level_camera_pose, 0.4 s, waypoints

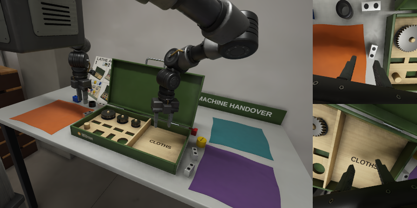R 65 395 640, 0 100 0, 98 0 20, 51. L -350 391 807, 0 100 0, 80 0 -60, 41. Base. Camera 491, 4 42 91, 100 -10 0
R516599410500600500598500520051 L412598452500600500580500440041 B500500500

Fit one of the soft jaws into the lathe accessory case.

R537598397500600500600500502046 L417602450500600500580500440041
